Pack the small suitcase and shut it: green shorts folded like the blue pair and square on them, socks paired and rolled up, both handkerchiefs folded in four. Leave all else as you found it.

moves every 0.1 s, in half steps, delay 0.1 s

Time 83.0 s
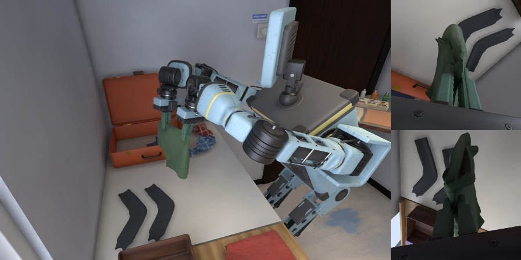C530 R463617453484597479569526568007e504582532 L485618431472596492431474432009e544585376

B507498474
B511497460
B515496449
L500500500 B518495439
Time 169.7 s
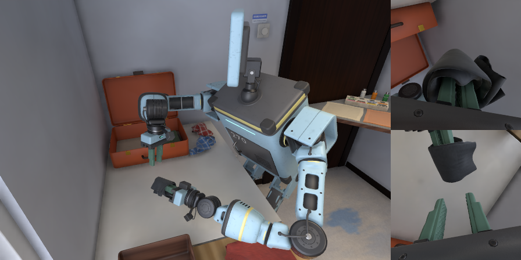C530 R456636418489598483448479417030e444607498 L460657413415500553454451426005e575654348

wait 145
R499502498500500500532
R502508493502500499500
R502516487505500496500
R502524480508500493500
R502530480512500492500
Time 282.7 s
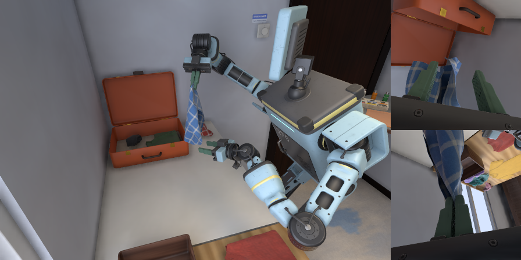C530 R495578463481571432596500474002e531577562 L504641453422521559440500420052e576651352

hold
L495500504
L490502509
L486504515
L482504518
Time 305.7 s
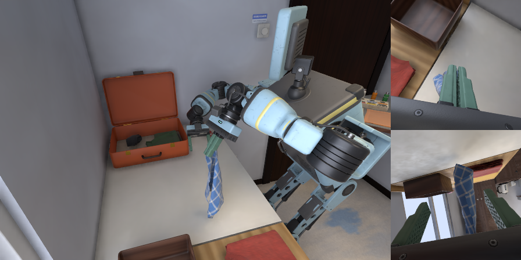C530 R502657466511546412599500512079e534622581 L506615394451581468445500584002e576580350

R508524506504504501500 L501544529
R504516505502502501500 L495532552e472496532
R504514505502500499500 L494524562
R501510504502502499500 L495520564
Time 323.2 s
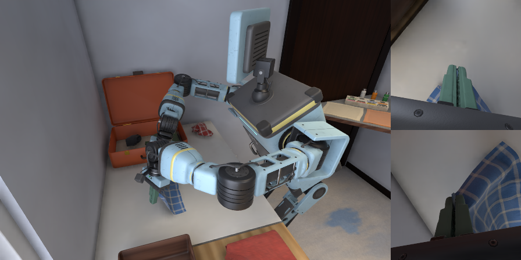C530 R447666452464593490592537510002e478596532 L453665395481596481430500571002e522606356

R460522493 L459522489497502503500
R453524491 L452526487495502504500
R451526490 L449528484494502506500
R451526490 L452528485494502506500
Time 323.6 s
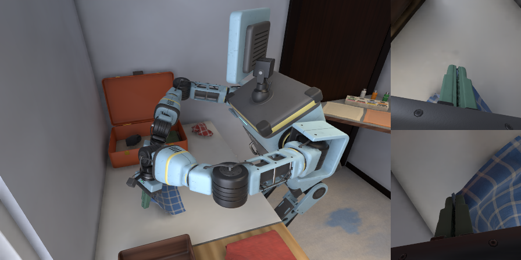C530 R437671450464593491592537510002e477601528 L443671393478595479431500572002e518609361

R451530490 L451530484494504506500
R451530492500500500500e496522474 L452532485494504506500
R451530492e497520470 L452532485495504506500e485516534
R451530492499500498500 L453530483495504506500
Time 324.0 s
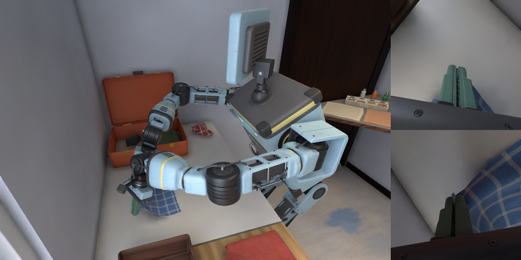C530 R427678448465593491593536510002e476606522 L433678391474594477433500574002e515614368

R453530491501500498500 L453528483494504506500
R460538493501500496500 L460540485494504506500
R470542497501500496500 L467544489495504506500
R485550500501500491500 L481550491497504503500
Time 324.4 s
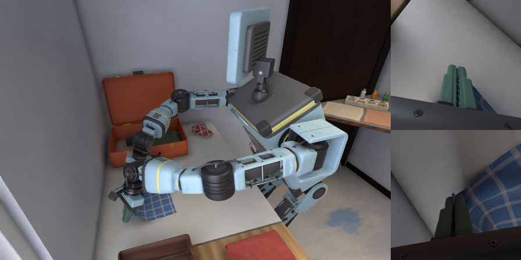C530 R419685446468594491594533510002e476613515 L424685388470592475436500577002e512620376

R495544504503500491500 L491544492497502503500
R499532504504502493500 L496532493
R501516504 L498518494
R499506504499500498500
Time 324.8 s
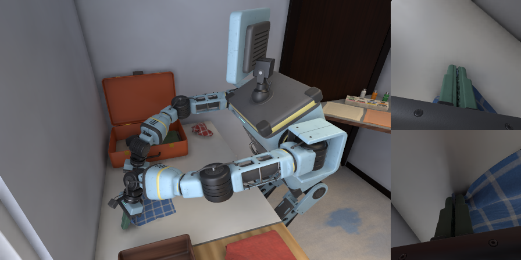C530 R419692446473596493595528510002e477619511 L423692388468591475437499577002e512624378

hold
hold
hold
R498500501502500499538 L499502498498500501532
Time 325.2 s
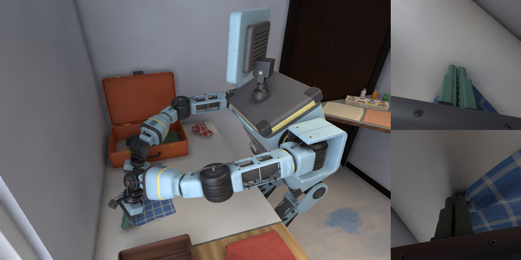C530 R419692446473596492596527511002e477619511 L423692388468591475437499577002e512624378

R499500498 L500502500
R501500496500500500500 L499500504
hold
hold
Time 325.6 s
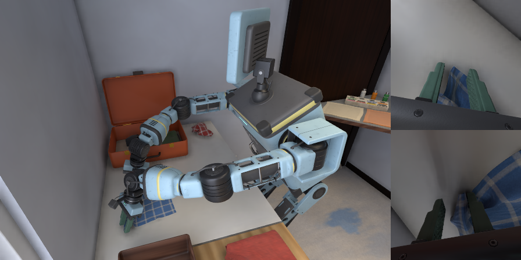C530 R419692446473596493596527511040e477619510 L423692388468591474437500577034e512624379

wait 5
R502500499
hold
hold
hold
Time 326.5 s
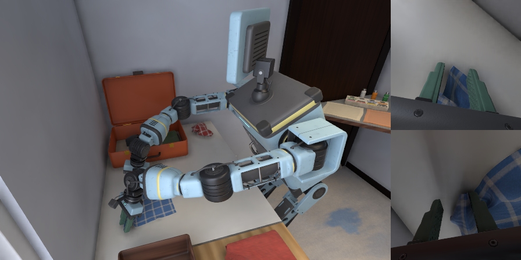C530 R419692446473596493596527511040e477619510 L423692388468591474437500577034e512624379

R498482501 L495482497501496498500
R497460503e497474505 L493460496503494497500
R496440507e497460511 L494442495505492496500
R499438511 L501436491507488496500
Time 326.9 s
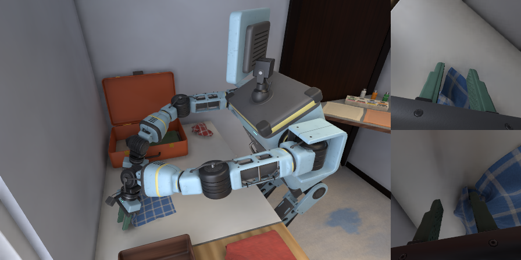C530 R418685447473596493596527511040e476614512 L422685388471592475434500575034e511621380

R500446513501496498500 L508446493512482498500
R502460514503494495500 L515460495517474501500
R504468520503494495500 L527468498521470502500
R507468523503492497500 L533468498521470502500e519474446
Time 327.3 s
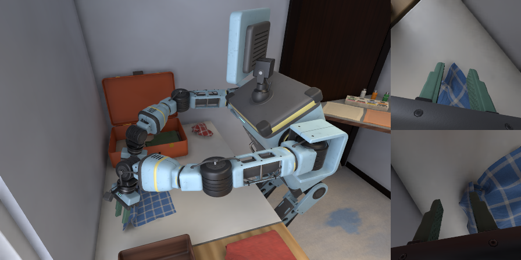C530 R418675450476597494596525514040e476609515 L425675387475595481422491561034e512616374

R510470526503492497500 L538470501521472502500
R509474524503494495500 L539474503521472502500
R509482522503494495500 L535482504521470500500
R508488519503494495500 L529488506519468500500
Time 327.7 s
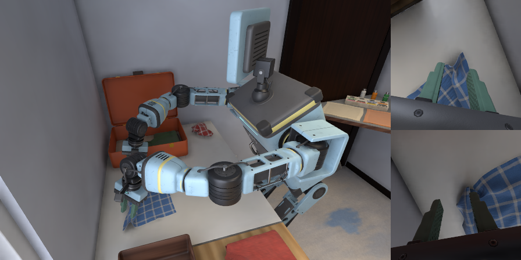C530 R420669455479598494596522520040e476606521 L433669387476597491410482540034e517612363

R509492516503492495500 L525492507515468500500
R508494514501492498500 L523496508511466497500
R507496510501494498500 L521498506509466495500
R509498510503494495500 L521498506509466495500
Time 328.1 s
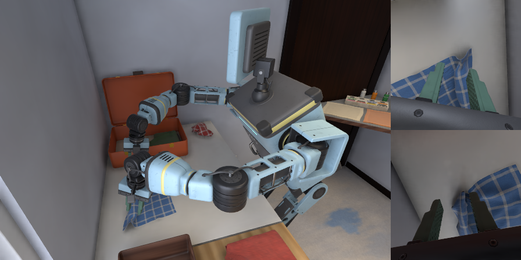C530 R422668458482598495595519525040e476605524 L438668388479598494403481515034e519612359

R510498512503494495500 L523498506509464495500
R510498512503494497500 L523498506509464495500
R511498509501494498500 L521498506507466496500e506496492
R511498507501492498500 L518500505507466496500e503492495
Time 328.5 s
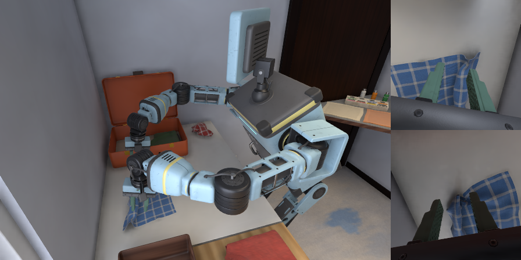C530 R425668460484599496594516530040e476604526 L443668390484599495402483488034e520612357

R508500506501494498500 L516500504507472496500
R506500505501496498500e500492500 L511500503505480496500
R505502503501498498500 L507500502502490499500
hold
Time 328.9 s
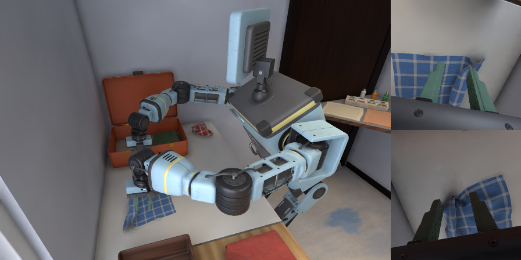C530 R426668461486599496593514533040e477603527 L446668390486599496405486472034e521612356

R500500500 L500500500500500500500
hold
R502502499 L501502502500500500506
R511512501501498498500 L511512509501498498500
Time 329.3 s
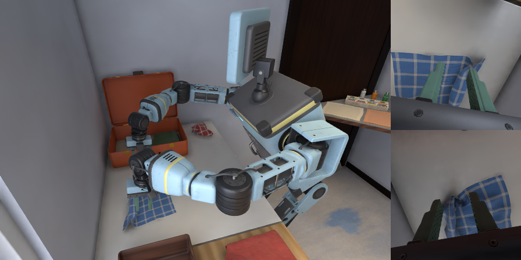C530 R426668461486599496593514533040e477603527 L446668391486599496405486472038e521612356

R517524501503494495500 L524524518501498496500
R527536500502492493500 L535536527502496493500
R534542500502492493500 L543544533501494491500
R536546502504490493500 L547548536503494491500
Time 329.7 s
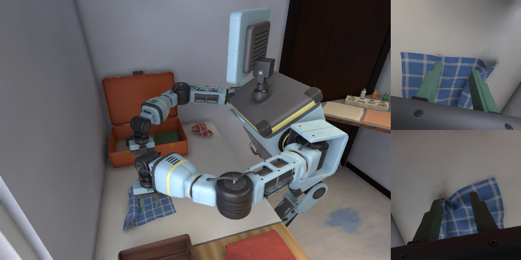C530 R432675461491600497592509538040e476607528 L453675396491600497406491469040e522615355

R536546502503490491500 L547546538503494491500
R536546502503490491500 L547546538503494491500
R536544502501490491500e499514502 L545546537501496491500e504518499
R530536501502492493500 L536536529502496493500e501512502
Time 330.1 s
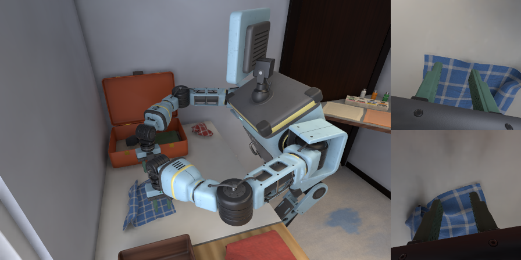C530 R440685462498600499589502545040e476611529 L463685404498600499406497465040e522620355

R519524500501494496500 L527526521
R510512499 L514514512501498498500
hold
R500500500
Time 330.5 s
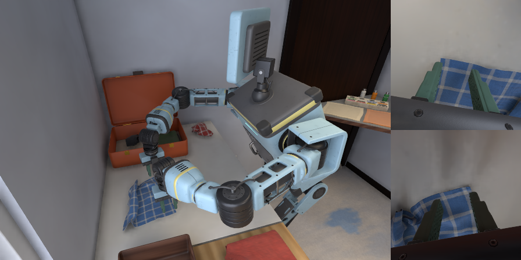C530 R442688462500600500588500548040e476612529 L467688407500600500407500463040e522622355

hold
L500500500
R500506500 L500506500
R500512500 L500512500
R500516500501502502500 L501516502501500502500
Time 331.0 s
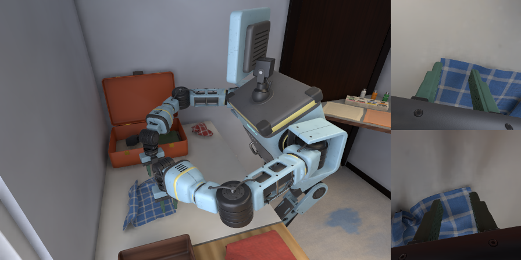C530 R442689462500600499588500548040e476613529 L467689407500600500407500463040e522623355

R499518498 L501518502499500502500
R501518498499502502500 L500518500
R500514500 L498512501
L498506501
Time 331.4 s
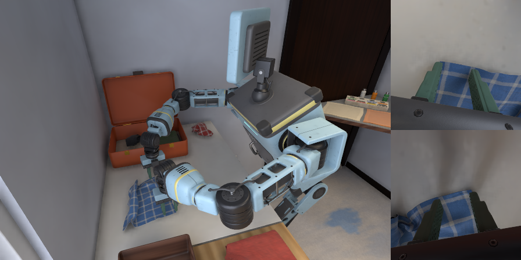C530 R442693462498600499589502546040e476615529 L467693407499600499407499463040e522624355

hold
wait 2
R500502500 L500502500
R500506500 L500506500
R500510500 L500508500
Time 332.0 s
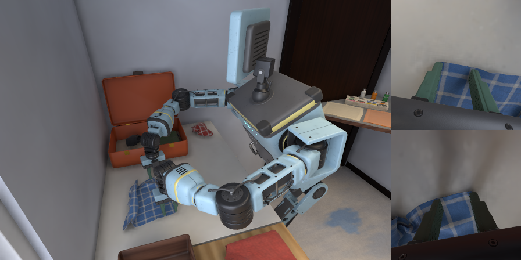C530 R442693462498600499589502546040e476615528 L466693407499600499407499463040e522625355

R500510500 L500510500
R500508500 L500508500
R500506500 L502506499
hold
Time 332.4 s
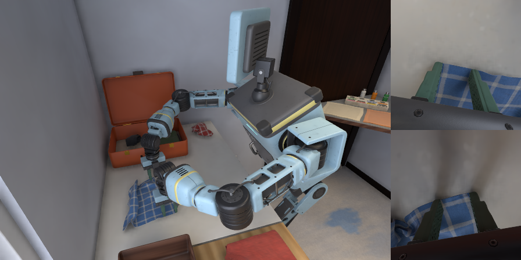C530 R442695462498600499589502546040e476616528 L466695407499600499407498463040e522625356

L500506500
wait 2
R500506500500500500490 L500506500500500500490
R500506500500500500490 L500506500500500500490
R500506500500500500490 L500506500500500500490
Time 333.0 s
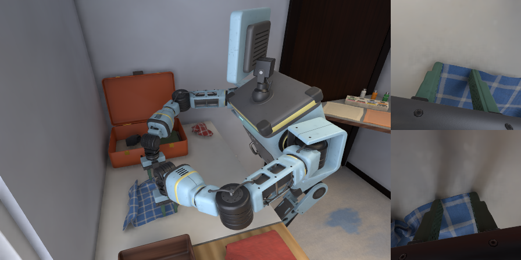C530 R443695462499600499589502546030e476616528 L467695407499600500407499463030e522626356

R500506500500500500490 L499506498499500502490
R500506500500500500490 L499506498499500502490
R500506500500500500490 L499506498
hold
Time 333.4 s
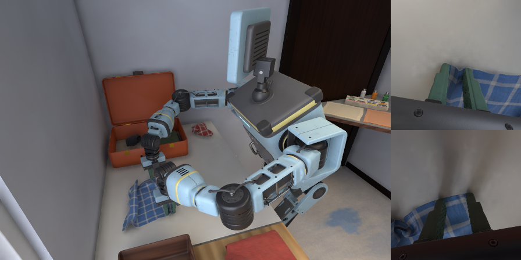C530 R443695462499600499589502546030e476616528 L467695407498600499407498463020e522626355

hold
hold
hold
L499506498500500500503
hold
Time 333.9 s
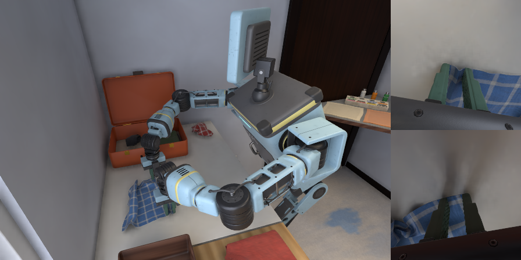C530 R443695462499600499589501546020e476616528 L467695407498600500407498463022e523626355

hold
L499506498499500498497
hold
hold
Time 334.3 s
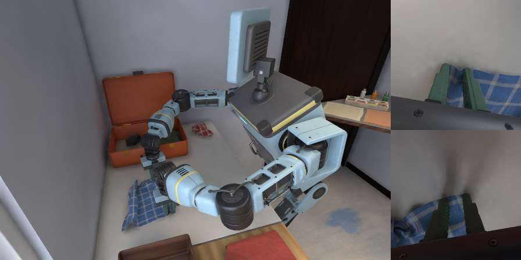C530 R443695462499600499589501546020e476616528 L467695407499600500407499463020e522626356

hold
R498506499501500502522
hold
R500506500 L499506498498500501503
hold
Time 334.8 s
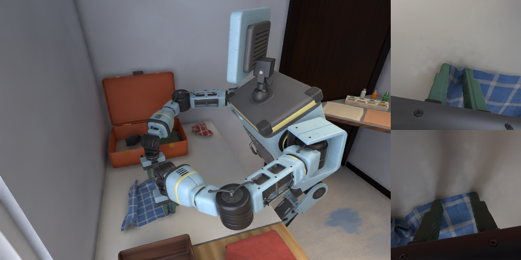C530 R442695461498600499589502546042e476616528 L467695407499600500407499463021e522626356

hold
L500506500500500500497
hold
hold
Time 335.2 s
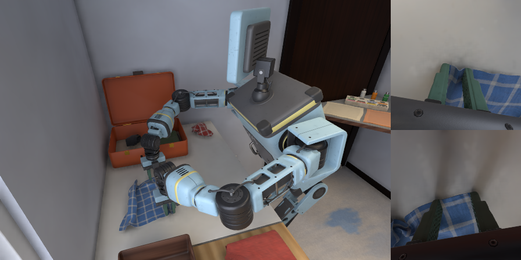C530 R442695461498600499589502546042e476616528 L467695407499600499407498464020e522626356

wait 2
R501508502501500498500
R501508502501500496500 L499508498501500498503
hold
R500508500
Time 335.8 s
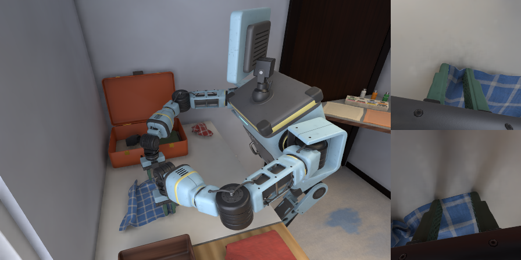C530 R442695462500600499589500546042e476616528 L466695407500600500407500464023e522626356

L502508499500500500497
hold
hold
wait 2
R501508502502500499490
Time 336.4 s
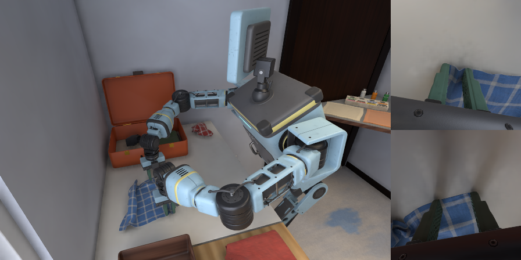C530 R442695462500600499589500546042e476617527 L467695407499600500407500464020e522626356

R501508502502500499490 L500508500499500498503
R500508500500500500490
R500508500500500500490 L502508499500500500497
R500508500500500500497
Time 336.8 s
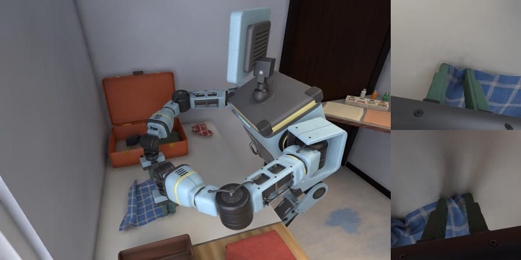C530 R442695462500600500589500546023e476616527 L466695407500600500407500464023e522626356

hold
hold
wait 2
L499508498499500498503
hold
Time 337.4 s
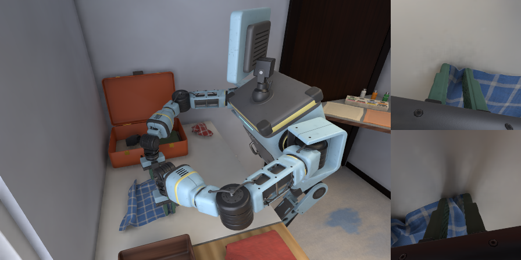C530 R442695462500600500589500546021e476617527 L467695407500600500407500464020e522626356

hold
L500508500498500501497
hold
hold
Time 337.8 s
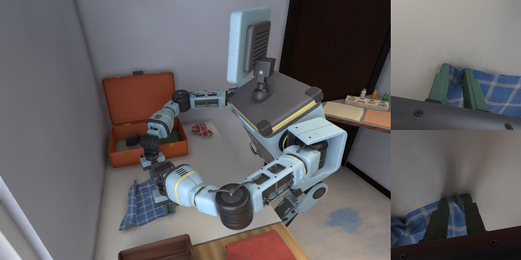C530 R442695462500600500589500546021e476617527 L467695407499600500407499464020e522626356

R500508500500500500490 L499506498500500500490
R500506500500500500490 L499506498500500500490
R500506500500500500490 L499506498500498500495
R500506500500500500494 L499506498500498500495
